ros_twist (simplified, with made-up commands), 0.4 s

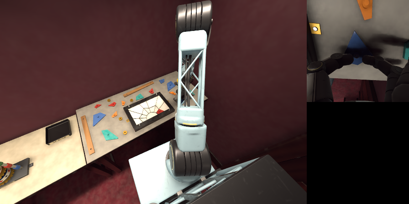R 533 -329 874, 1 -3 -100, 17 -98 3, 19, tips 0 -22 158, 30 125 157, 0 20 160, -30 125 157. Base. Head -24 52. Camera 9 173 1705, 57 -25 -79, -40 -92 0

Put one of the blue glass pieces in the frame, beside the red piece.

twist: {linear: {x: 0.001, y: -0.001, z: -0.029}, angular: {x: 0.00, y: 0.00, z: 0.00}}
gripper: {position: 0.018}
thumb: {thumb_x: 0.000, thumb_y: 0.000, thumb_z: 0.000}
index: {index_x: 0.000, index_y: 0.000, index_z: 0.000}
middle: {middle_x: 0.000, middle_y: 0.000, middle_z: 0.000}
ring: {ring_x: 0.000, ring_y: 0.000, ring_z: 0.000}
cmd_vel: {linear: {x: 0.000, y: 0.000}, angular: {z: 0.000}}
head: {pan: 0.00, tilt: 0.00}
